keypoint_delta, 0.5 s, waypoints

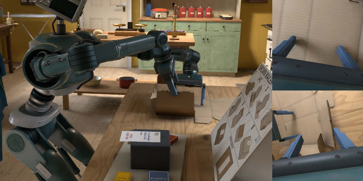R 149 365 1356, 36 90 26, -14 33 -93, 81. L 229 482 1525, -10 87 -49, -98 0 21, 110. Base. Camera 500, 0 27 96, 100 -1 0

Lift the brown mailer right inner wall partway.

R568489521470515497471506503 L498513498496502504504502501 B500500500
